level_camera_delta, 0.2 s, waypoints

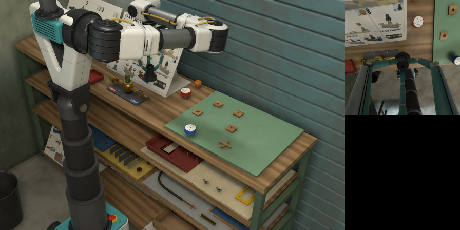R -94 937 1645, 0 100 0, 20 0 -98, 30, tips 0 -20 199, 19 12 199, -19 11 199. Base. Camera 1971, 0 59 81, 100 -1 0

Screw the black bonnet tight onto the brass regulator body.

R440490540500483500485t500510497i486491495m513492496 B500500500
